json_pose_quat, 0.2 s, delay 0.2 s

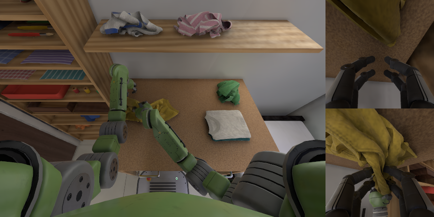R 498 139 887, 65 37 -66, -56 83 -9, 4, tips 18 -12 145, 18 8 143, -18 9 144, -18 -11 145. L 674 237 849, 34 4 -94, -12 99 0, 20, tips 18 18 147, 18 -18 146, -18 -18 147, -18 18 147. Base. Head 0 57. Camera 103 1 1496, 54 0 -84, 0 -100 0
{"right": {"position": [0.498, 0.139, 0.887], "rotation": [0.403, -0.284, 0.866, 0.079], "gripper": 0.004, "thumb": [0.018, -0.012, 0.145], "index": [0.018, 0.008, 0.143], "middle": [-0.018, 0.009, 0.144], "ring": [-0.018, -0.011, 0.145]}, "left": {"position": [0.674, 0.237, 0.849], "rotation": [0.175, -0.061, 0.983, 0.011], "gripper": 0.020, "thumb": [0.018, 0.018, 0.147], "index": [0.018, -0.018, 0.146], "middle": [-0.018, -0.018, 0.147], "ring": [-0.018, 0.018, 0.147]}, "base": [0.000, 0.000, 0.000], "head": [-0.001, 1.000]}

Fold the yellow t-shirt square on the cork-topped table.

{"right": {"position": [0.497, 0.151, 0.896], "rotation": [0.425, -0.265, 0.861, 0.086], "gripper": 0.000, "thumb": [0.018, 0.010, 0.134], "index": [0.018, -0.020, 0.126], "middle": [-0.018, -0.020, 0.126], "ring": [-0.018, 0.020, 0.126]}, "left": {"index": [0.018, -0.019, 0.146]}}
